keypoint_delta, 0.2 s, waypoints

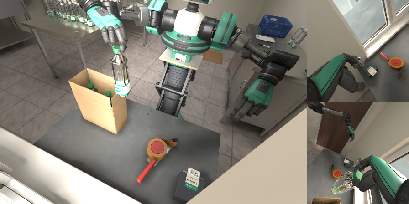R -108 255 509, 16 98 -9, 78 -19 -60, 21, tips 15 28 124, 23 62 125, 5 65 125, -10 43 56, -22 41 51. L 342 387 350, -15 99 -6, 60 14 79, 54, tips 15 -12 124, 24 -82 125, 6 -81 125, -10 -40 66, -22 -39 59. Base. Camera 792, 6 72 70, 100 -8 0

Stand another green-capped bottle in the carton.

R441484530511498493487504509t502531487i498487495m500483492r500499501l501500501 L500501501504500504498499497t500500500i500500500m500500500r500500500l500500499 B500500500
